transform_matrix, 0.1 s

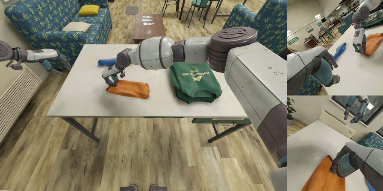R 705 212 822, 0 2 -100, 17 99 2, 0, tips 22 46 153, 29 65 155, 6 62 155. L 696 467 965, 14 -11 -98, -81 56 -18, 30, tips 21 -33 153, 30 -83 155, 6 -83 155. Base. Head 0 55. Camera 191 0 1423, 57 0 -82, 0 -100 0
right matrix: -0.986 0.166 -0.003 0.705 0.166 0.986 0.019 0.212 0.006 0.019 -1.000 0.822; gripper: 0.000; thumb: 0.022 0.046 0.153; index: 0.029 0.065 0.155; middle: 0.006 0.062 0.155
left matrix: -0.571 -0.809 0.142 0.696 -0.821 0.561 -0.107 0.467 0.007 -0.177 -0.984 0.965; gripper: 0.030; thumb: 0.021 -0.033 0.153; index: 0.030 -0.083 0.155; middle: 0.006 -0.083 0.155
base: 0.000 0.000 0.000
head: -0.001 0.961

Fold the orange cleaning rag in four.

right matrix: -0.986 0.166 -0.002 0.704 0.166 0.986 0.021 0.208 0.005 0.021 -1.000 0.830; thumb: 0.023 0.065 0.147; index: 0.029 0.053 0.150; middle: 0.007 0.055 0.151
left matrix: -0.571 -0.809 0.141 0.696 -0.821 0.561 -0.107 0.467 0.007 -0.177 -0.984 0.965
head: -0.001 0.959
